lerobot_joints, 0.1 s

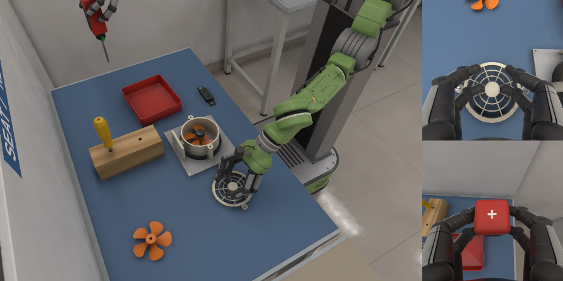R joints 4 9 53 61 35 -95 111, 724 -218 297, 70 6 -71, 8 -100 0, 35, tips 18 -26 146, 18 25 146, -18 25 146, -18 -26 146. L joints 20 -15 37 72 33 -66 83, 580 322 32, 64 0 -77, 0 -100 0, 38, tips 18 27 146, 18 -27 146, -18 -24 145, -18 24 145. Torso joints 762. Base. Camera 819 655 747, -30 -54 -79, -88 48 1
{"right_j1.pos": 4.3, "right_j2.pos": 9.1, "right_j3.pos": 53.4, "right_j4.pos": 61.3, "right_j5.pos": 34.9, "right_j6.pos": -95.0, "right_j7.pos": 110.8, "right_grip.pos": 28, "right_thumb_x.pos": 18.4, "right_thumb_y.pos": -25.6, "right_thumb_z.pos": 145.7, "right_index_x.pos": 18.4, "right_index_y.pos": 25.4, "right_index_z.pos": 145.6, "right_middle_x.pos": -18.4, "right_middle_y.pos": 25.2, "right_middle_z.pos": 145.6, "right_ring_x.pos": -18.4, "right_ring_y.pos": -25.9, "right_ring_z.pos": 145.8, "left_j1.pos": 20.3, "left_j2.pos": -15.0, "left_j3.pos": 36.8, "left_j4.pos": 71.7, "left_j5.pos": 33.5, "left_j6.pos": -65.7, "left_j7.pos": 83.3, "left_grip.pos": 30, "left_thumb_x.pos": 18.4, "left_thumb_y.pos": 27.0, "left_thumb_z.pos": 146.3, "left_index_x.pos": 18.4, "left_index_y.pos": -27.2, "left_index_z.pos": 146.3, "left_middle_x.pos": -18.4, "left_middle_y.pos": -23.9, "left_middle_z.pos": 145.1, "left_ring_x.pos": -18.4, "left_ring_y.pos": 24.3, "left_ring_z.pos": 144.8, "t1.pos": 762.2, "forward.pos": 0.0, "left.pos": 0.0, "turn_left.pos": 0.0}

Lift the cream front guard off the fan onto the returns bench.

{"right_j1.pos": 4.2, "right_j2.pos": 9.2, "right_j3.pos": 53.5, "right_j4.pos": 61.3, "right_j5.pos": 35.0, "right_j6.pos": -95.1, "right_j7.pos": 110.9, "right_grip.pos": 16, "right_thumb_x.pos": 18.4, "right_thumb_y.pos": 3.1, "right_thumb_z.pos": 132.5, "right_index_x.pos": 19.4, "right_index_y.pos": -16.6, "right_index_z.pos": 122.6, "right_middle_x.pos": -17.4, "right_middle_y.pos": -15.8, "right_middle_z.pos": 124.5, "right_ring_x.pos": -17.4, "right_ring_y.pos": 15.2, "right_ring_z.pos": 125.7, "left_j1.pos": 20.3, "left_j2.pos": -15.0, "left_j3.pos": 36.7, "left_j4.pos": 71.6, "left_j5.pos": 33.5, "left_j6.pos": -65.7, "left_j7.pos": 83.2, "left_grip.pos": 30, "left_thumb_x.pos": 18.4, "left_thumb_y.pos": 26.2, "left_thumb_z.pos": 146.2, "left_index_x.pos": 18.4, "left_index_y.pos": -26.9, "left_index_z.pos": 146.3, "left_middle_x.pos": -18.4, "left_middle_y.pos": -29.7, "left_middle_z.pos": 147.4, "left_ring_x.pos": -18.4, "left_ring_y.pos": 29.5, "left_ring_z.pos": 147.3, "t1.pos": 762.3, "forward.pos": 0.0, "left.pos": 0.1, "turn_left.pos": 0.0}
